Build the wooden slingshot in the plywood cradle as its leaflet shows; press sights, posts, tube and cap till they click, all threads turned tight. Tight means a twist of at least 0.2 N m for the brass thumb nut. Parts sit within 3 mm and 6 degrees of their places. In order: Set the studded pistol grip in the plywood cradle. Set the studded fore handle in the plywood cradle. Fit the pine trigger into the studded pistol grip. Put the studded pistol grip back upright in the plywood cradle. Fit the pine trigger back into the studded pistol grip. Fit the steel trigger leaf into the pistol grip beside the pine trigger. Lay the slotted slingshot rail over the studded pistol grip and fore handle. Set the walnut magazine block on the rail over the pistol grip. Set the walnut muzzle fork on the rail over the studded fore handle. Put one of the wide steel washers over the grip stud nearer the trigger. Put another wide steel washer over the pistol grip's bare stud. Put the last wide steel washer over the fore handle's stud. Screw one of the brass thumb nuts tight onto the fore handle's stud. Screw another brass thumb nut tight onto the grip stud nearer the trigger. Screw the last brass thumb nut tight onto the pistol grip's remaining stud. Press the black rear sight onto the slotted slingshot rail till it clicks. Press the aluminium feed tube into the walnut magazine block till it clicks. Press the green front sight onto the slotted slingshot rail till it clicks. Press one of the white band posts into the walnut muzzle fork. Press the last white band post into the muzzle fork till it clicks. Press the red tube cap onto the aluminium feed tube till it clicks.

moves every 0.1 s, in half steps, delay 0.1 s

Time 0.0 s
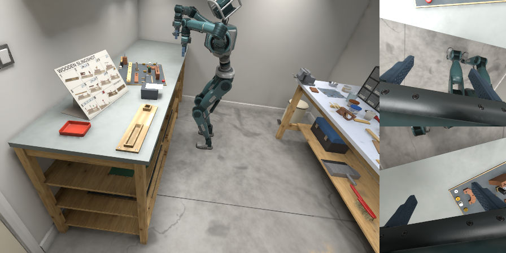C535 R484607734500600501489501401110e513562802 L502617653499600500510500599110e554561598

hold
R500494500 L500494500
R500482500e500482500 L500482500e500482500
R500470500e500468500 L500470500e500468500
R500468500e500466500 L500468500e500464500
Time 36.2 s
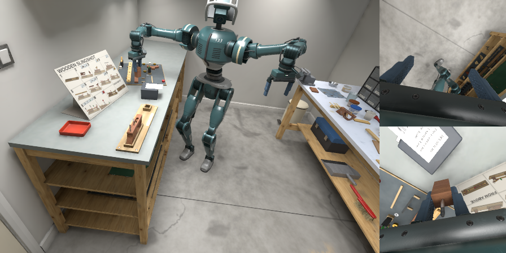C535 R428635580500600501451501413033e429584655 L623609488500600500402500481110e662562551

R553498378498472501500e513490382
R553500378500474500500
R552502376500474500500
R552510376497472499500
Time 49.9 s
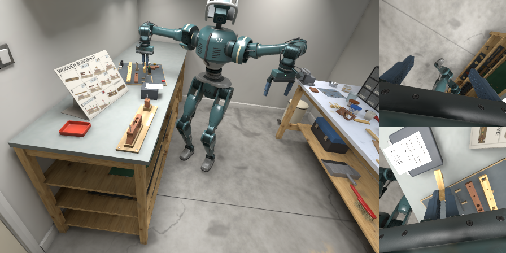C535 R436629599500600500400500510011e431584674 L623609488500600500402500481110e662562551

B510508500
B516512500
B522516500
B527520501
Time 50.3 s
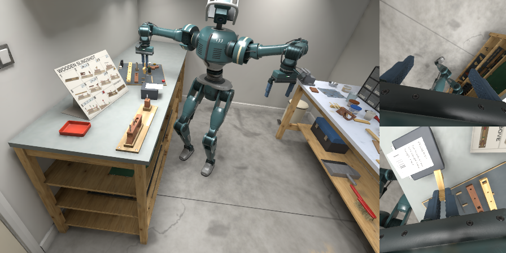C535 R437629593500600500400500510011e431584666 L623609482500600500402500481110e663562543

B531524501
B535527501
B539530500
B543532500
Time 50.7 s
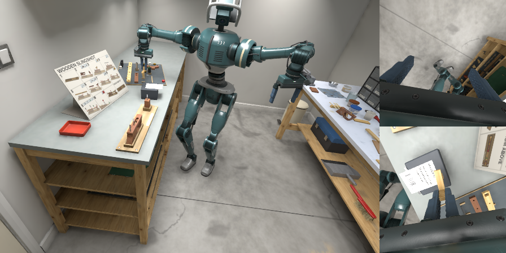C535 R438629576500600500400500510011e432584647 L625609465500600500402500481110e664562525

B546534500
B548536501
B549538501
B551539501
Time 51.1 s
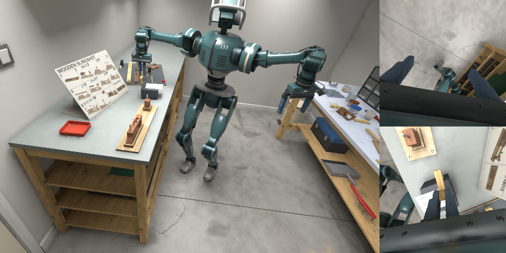C535 R439629551500600500400500509011e434584622 L626609440500600500402500481110e666562500

B552539501
B552539501
B551539500
B549538500
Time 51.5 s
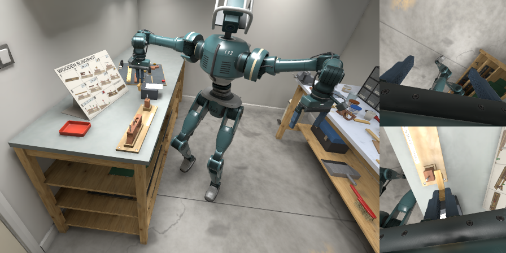C535 R441629523500600500400500509011e435584594 L628609412500600500402500480110e668562473

B548537501
B546534501
B543532501
B539530500
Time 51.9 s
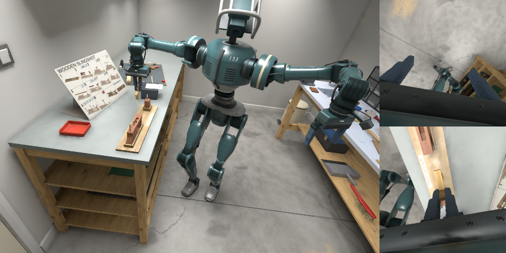C535 R443629497500600500400500509011e437584569 L630609387500600500402500480110e669562448

B535527500
B531524500
B526520501
B521516501
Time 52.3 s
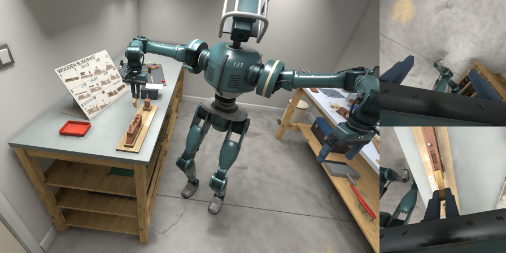C535 R445629479500600500400500509011e438584552 L632609369500600500402500480110e671562431

B516512500
B511508500
B505504500
hold
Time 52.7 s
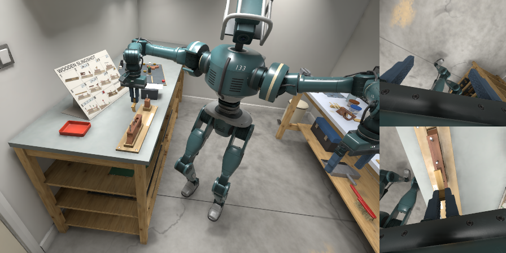C535 R445629471500600500400500509011e438584546 L632609361500600500402500480110e671562425

hold
hold
hold
R503504505
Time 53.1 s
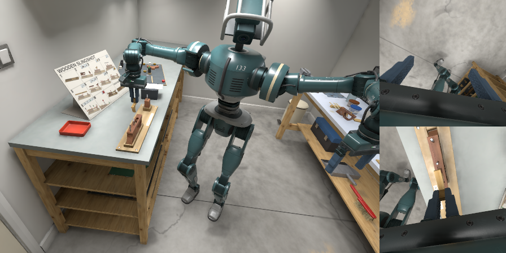C535 R445629472500600500400500509011e439584546 L632609362500600500402500480110e671562425

R505510513
R504530514500502500500
R502548508
R501548502
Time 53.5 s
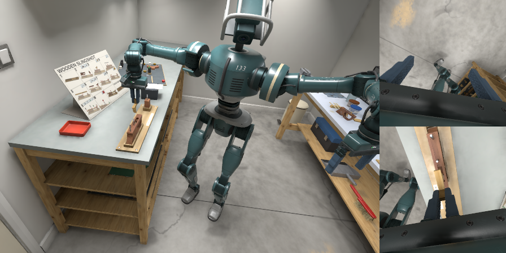C535 R446634474500600500400500510011e439586548 L632609362500600500402500480110e671562425

R500536500
R501520502
hold
hold
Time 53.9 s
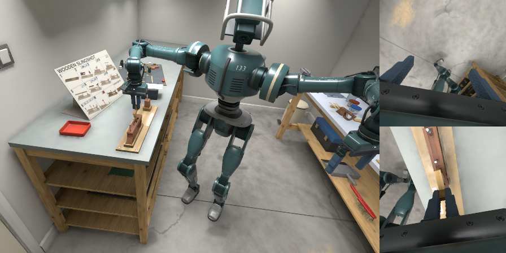C535 R446640474500600500400500510011e439587549 L632609362500600500402500480110e671562425

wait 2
R501502497501500502500
R501506497
R502510499
R501512502
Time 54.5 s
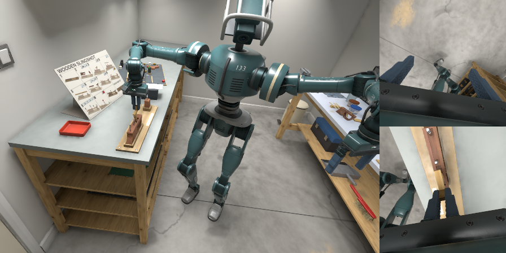C535 R446641474499600500400499510011e439587548 L632609361500600500402500480110e671562425

R501512502
R500512500
R499512498
R499510498
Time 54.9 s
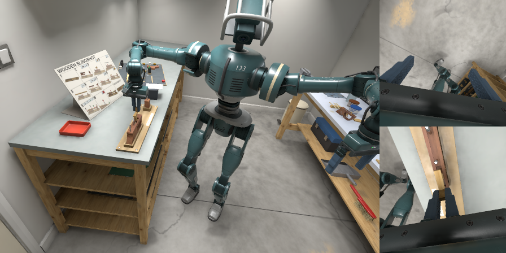C535 R446643474499600500400499510011e439588548 L632609362500600500402500480110e671562425

R500510500
R500512500
R500512500
R500512500
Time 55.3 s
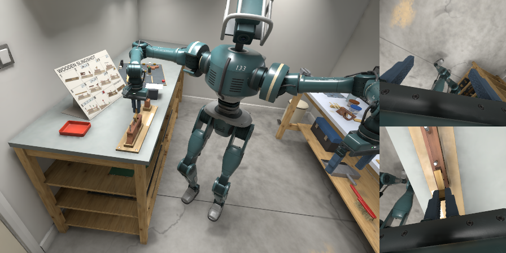C535 R446646474499600500400499510011e439588548 L632609362500600500402500480110e671562425

R500512500
R500510500
R500510500
R500512500
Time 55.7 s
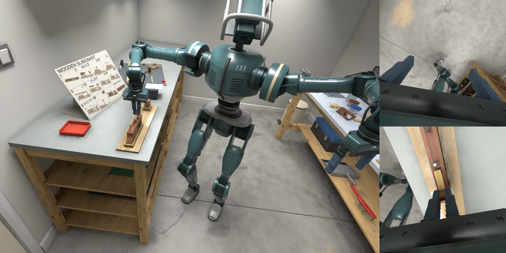C535 R446648474499600500400499510011e439589548 L632609362500600500402500480110e671562425

R500512500
R500510500
R500510500
R500508500
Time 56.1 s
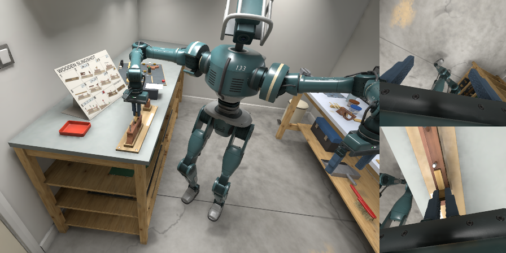C535 R446651474499600500400499510011e439589548 L632609362500600500402500480110e671562425

hold
R500502500
hold
hold
R500502500
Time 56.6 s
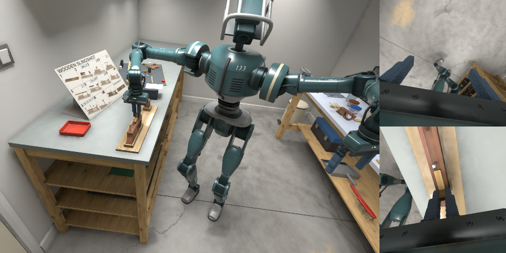C535 R446652474499600500400499510011e439589548 L632609362500600500402500480110e671562425

R500506500
R500510500
R500512500
R500512500
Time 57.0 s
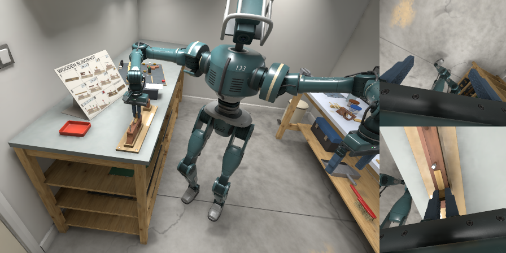C535 R446653474499600500400499510011e439590548 L632609362500600500402500480110e671562425

R500500500
hold
R500500500
hold
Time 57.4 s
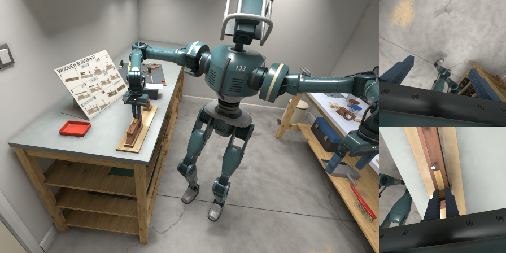C535 R446653474499600500400499510011e439590548 L632609362500600500402500480110e671562425

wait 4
R498502501
hold
R499502503
R501502502
R502504499
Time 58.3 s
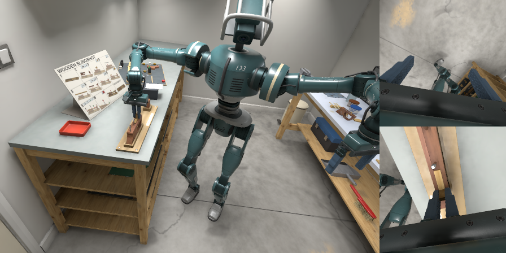C535 R446653474499600500400499510011e439590548 L632609362500600500402500480110e671562425

R500504500
R500506500
hold
R500506500502500499500
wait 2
R500502500
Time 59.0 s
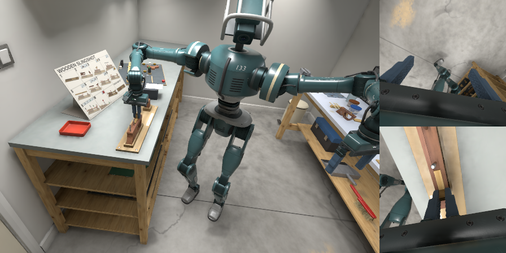C535 R446653474499600499400500510011e439590549 L633609362500600500402500480110e671562425

R500500500
hold
R500500500
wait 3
R501500502502500499500
R501502502
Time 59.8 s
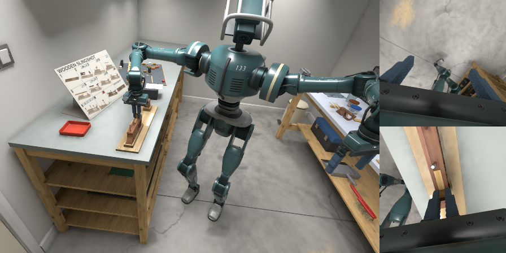C535 R446653474500600500400500510011e439590548 L632609362500600500402500480110e671562425

R500506500
R500510500
R500510500
R500508500
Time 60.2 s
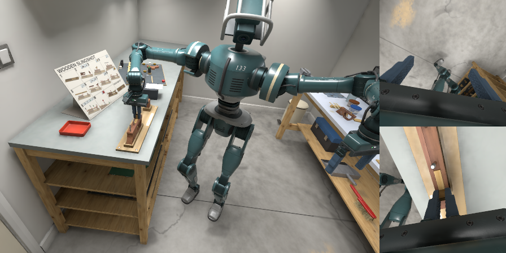C535 R446654474500600501400500510011e439590548 L632609362500600500402500480110e671562425

hold
R500500500
hold
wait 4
R500500500500500500511
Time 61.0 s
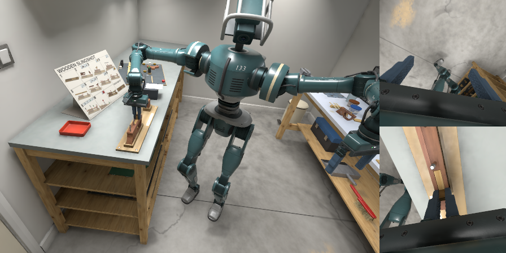C535 R446655474500600501400500510011e439590548 L632609362500600500402500480110e671562425

hold
hold
hold
hold
R500490500
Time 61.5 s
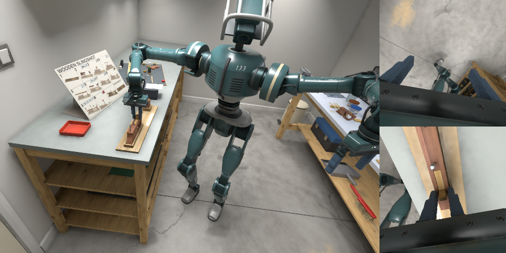C535 R446655474500600501400500510022e439590548 L632609362500600500402500480110e671562425

R500476500500500500478
R497458507500504500500
R492444514500508500500
R482450536500520500500
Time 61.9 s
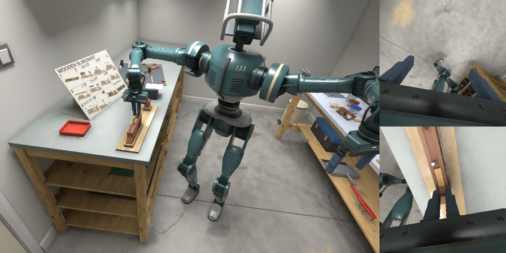C535 R446647475500600501401500512011e440589550 L632609361500600500402500480110e671562425

R469472561501536502500
R454492591501552502500
R446504609501562502500
R449506617500566500500
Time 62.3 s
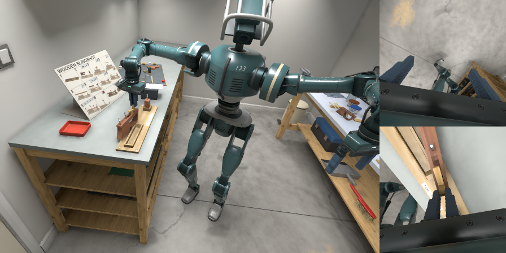C535 R437643492500600501411500545011e446587567 L632609362500600500402500480110e671562425

R454506621500568500500
R455506623500568500500e567492585
R457506623501568502500e570496575
R462506623501568502500e570498566
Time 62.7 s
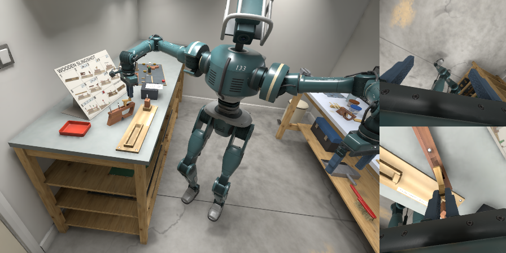C535 R427645518500600500443500583011e461585585 L632609362500600500402500480110e671563425

R467506624500568500500
R473506626500568500500
R477508628500566500500
R480506631503568501500
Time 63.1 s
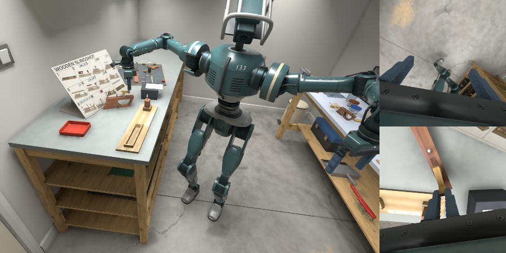C535 R421646545500600499490501599011e476583597 L633609361500600500402500480110e671562425

R485508630502568499500e560498530
R492510631502570499500e554504524
R497512632502568499500e552502520
R502518632503568498500e541500515
